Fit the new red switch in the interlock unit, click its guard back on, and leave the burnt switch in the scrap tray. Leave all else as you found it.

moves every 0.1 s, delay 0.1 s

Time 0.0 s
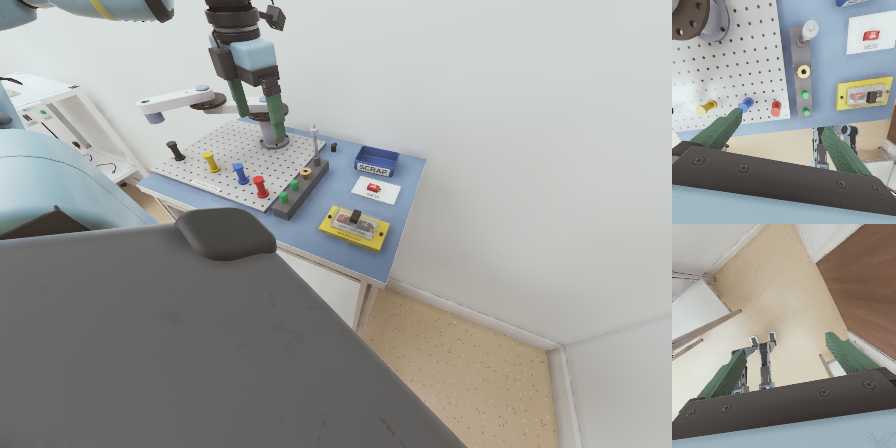C550 R616539223501600500570500429110e596489149 L466552356500600500570500429110e397505323 E545550

hold
B501500504
B504502513
B508503526
B511505539
B514507551
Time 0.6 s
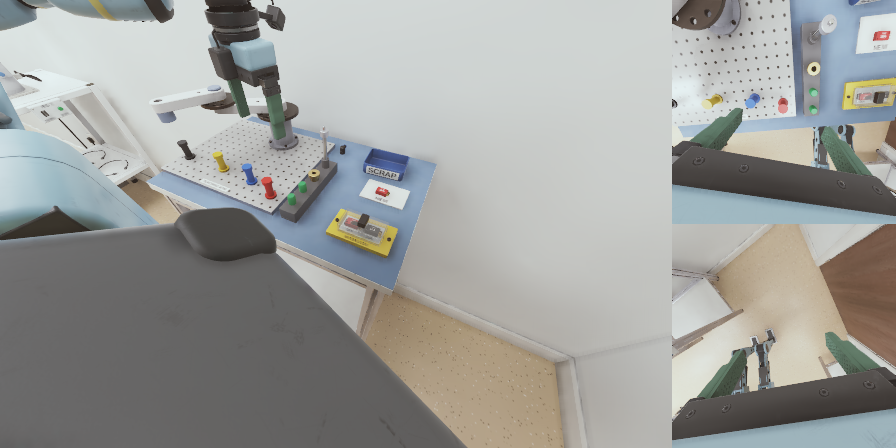C550 R616538223501600500570500429110e595490147 L466552356500600500570500429110e399505324 E545550

B517508561
B520509568
B521510573
B521510575
B521510575
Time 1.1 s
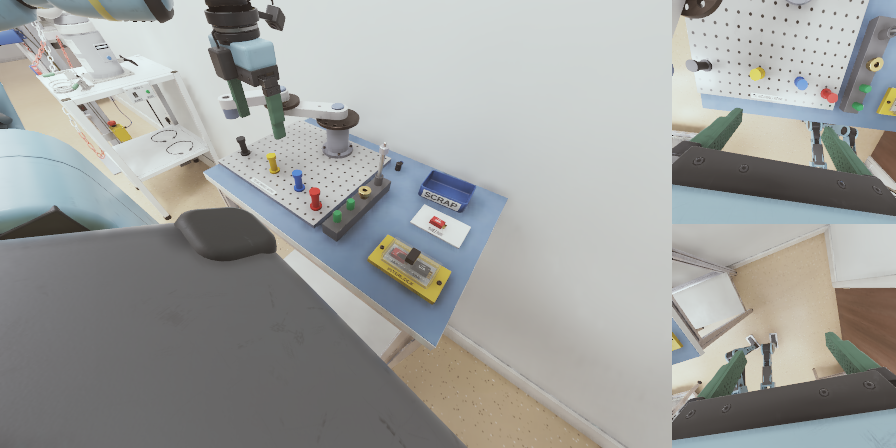C550 R616539223501600500570500429110e593489145 L466552356500600500570500429110e399505324 E545550

B521510573
B519509569
B517508561
B515507552
B512505541
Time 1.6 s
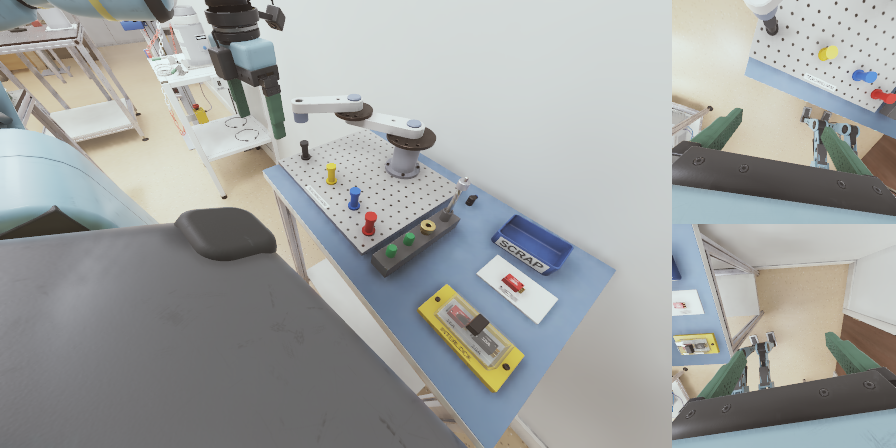C550 R616539223501600500570499429110e594489146 L466552356500600500570500429110e399505324 E545550

B508503528
B504502515
hold
hold
hold
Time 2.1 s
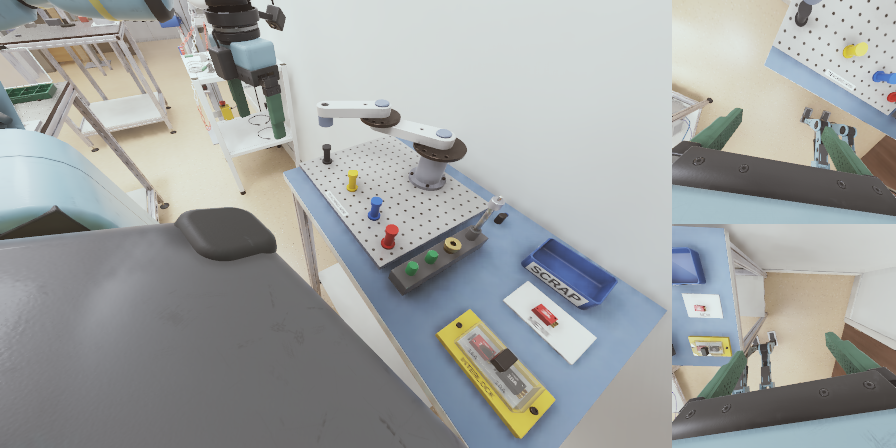C550 R616538223501600500570499429110e596489149 L466552356500600500570500429110e397505323 E545550

hold
hold
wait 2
E498500
E483502
E455505
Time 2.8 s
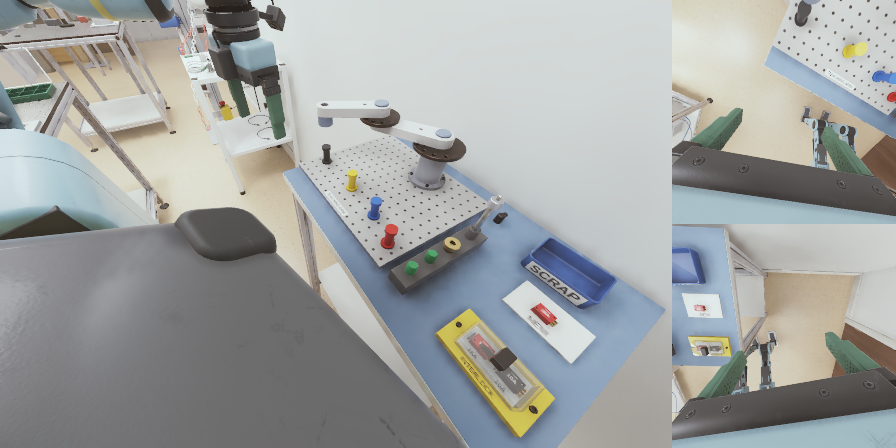C550 R616539223501600500570500429110e596489149 L466552356500600500570500429110e397505323 E545550

E421508
E390512
E369514
E362515
E370514
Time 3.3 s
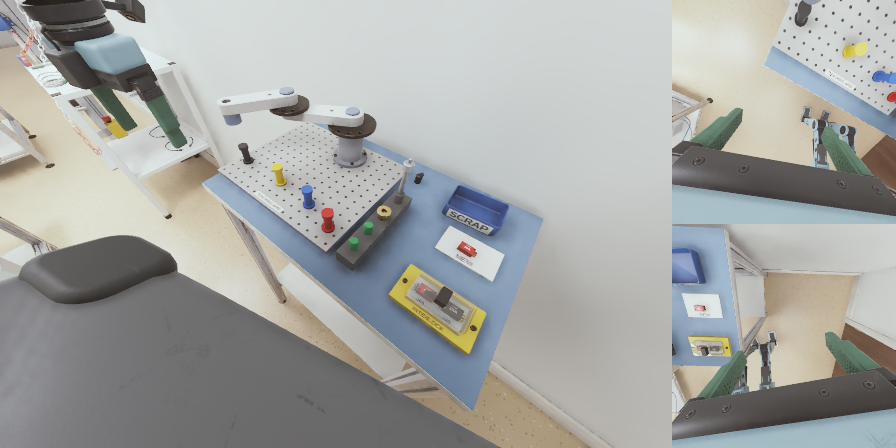C552 R610538271501600501593500464110e621489195 L419552332500600500593500464110e369504273 E521553

E392511
E426507
hold
hold
hold
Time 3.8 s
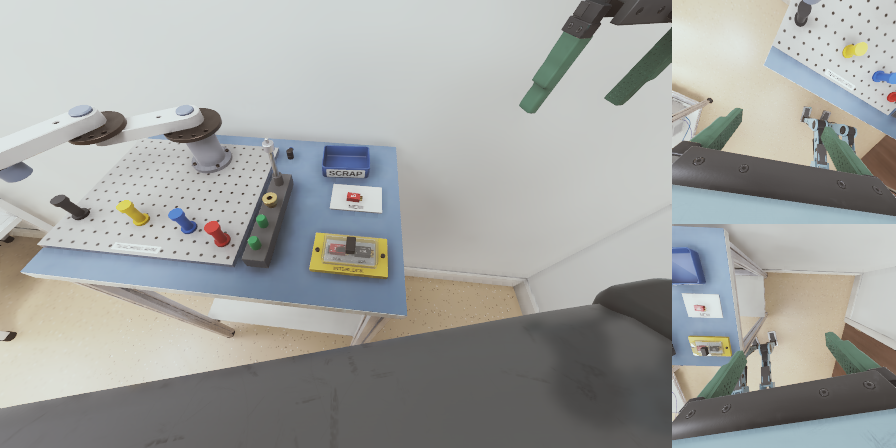C555 R574537322500600501599500516110e623488263 L379551276500600500599500517110e366503200 E490556

hold
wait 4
R501500500
R504500499
R507499499501501500500
R509499499501501501500e505501493
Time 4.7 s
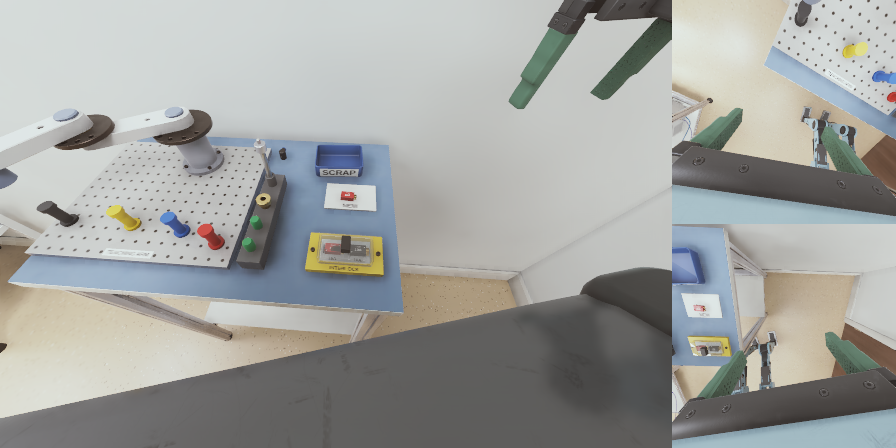C555 R574537323500600501598500518110e623488264 L379551274500600500598500518110e367503198 E489556

R511499498501501501500e506501491
R514499497501502501500e507502490
R516499496500502501500e509504489
R517500496501502501500e510505488
R519501496501502502500e511506486
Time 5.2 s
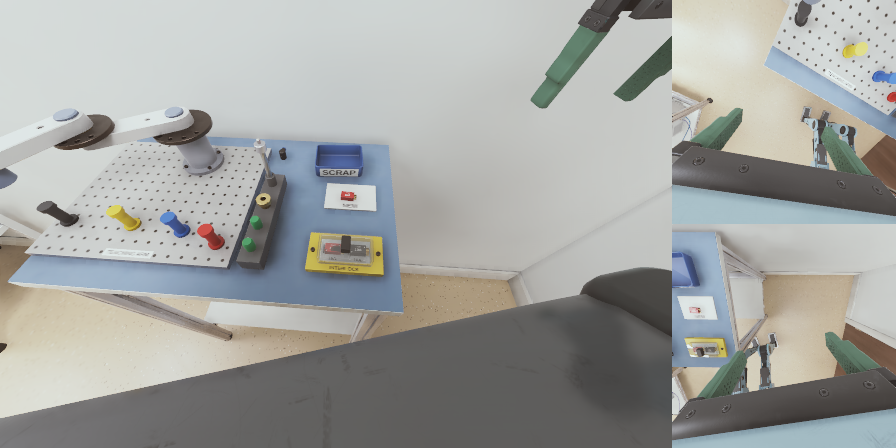C555 R580536322499600502599501515110e627489260 L378551274500600500598500518110e367503198 E489556

R520501495501502502500e512508485
R521502493501501503500e513510485
R521504492501501503500e514511484
R520506492501501503500e514513484
R519508492500500504500e513515485
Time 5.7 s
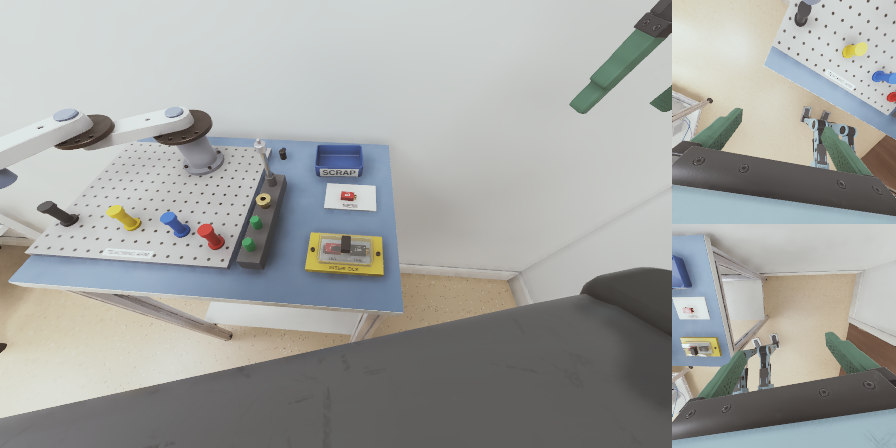C555 R591537319494600505599506513110e634494251 L378551274500600500598500518110e367503198 E489556

R518509492500500505500e513518486
R516511492500499505500e514520487
R514513492500498505500e513521488
R511514492500497505500e512523490
R507516493500496506500e511524492
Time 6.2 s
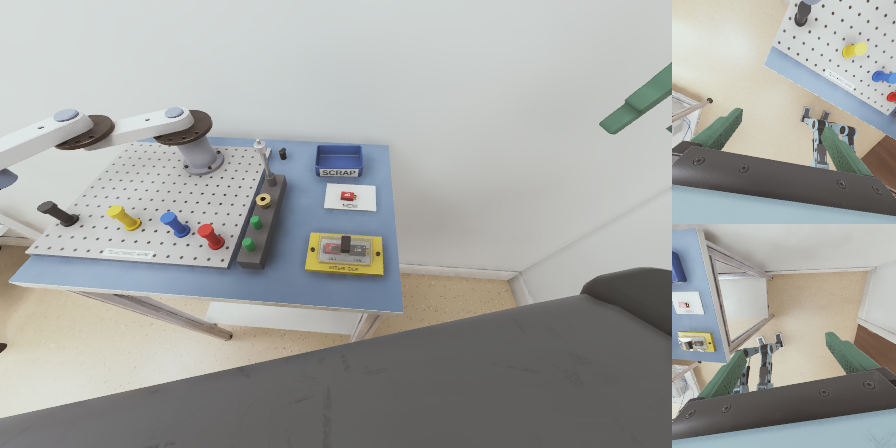C555 R600543314485599505598514514110e641505244 L378550274500600500598500518110e367503198 E489556

R503517494500495506500
R500518495500493506500
R496518496501492506500e508528500
R492517497501491506500e506529505
R488517499501490506500e504527508
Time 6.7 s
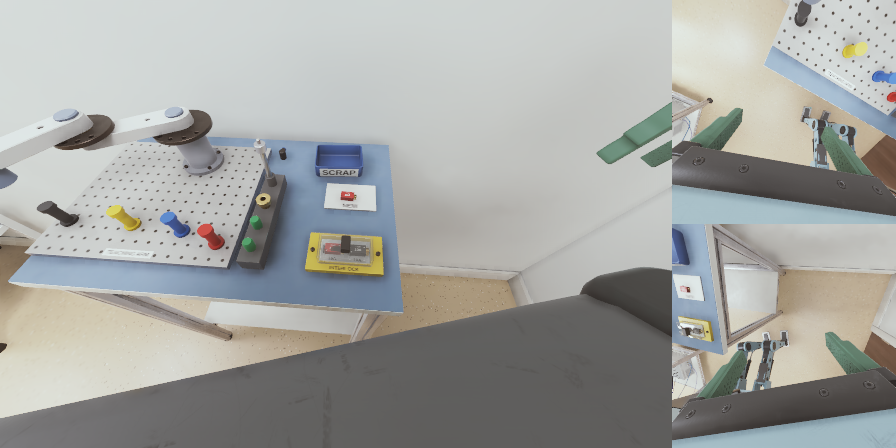C555 R601552311473596504593525525110e647519241 L378551274500600500598500518110e367503198 E489556

R484517500501489506500e502525511
R481515501501488505500e501525514
R478513501501487504500e500523517
R476511501502485503500e497520519
R475509501503485502500e496517520
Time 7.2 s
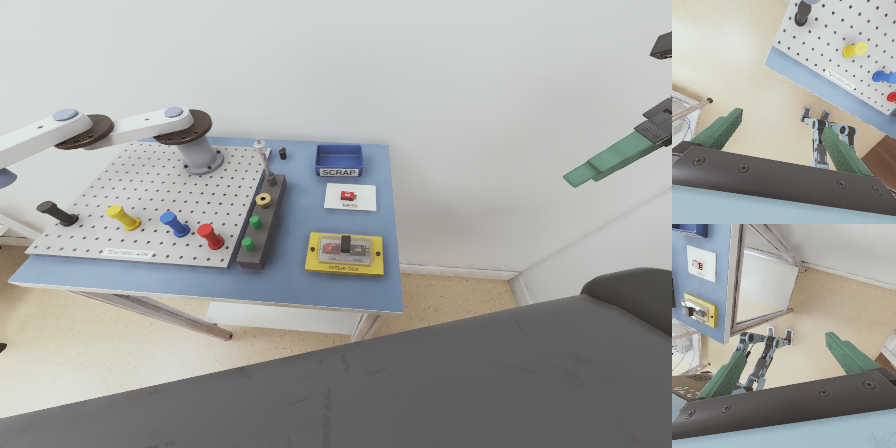C555 R591560311463593499583534545110e647532248 L378550274500600500598500518110e367503198 E489556

R474508501503485502500e495515522
R473505502503484501500e493509523 Le501498500
R473504501503484500500e492505524
R470501500504482499500e490501528
R471500500505482498500e490498525
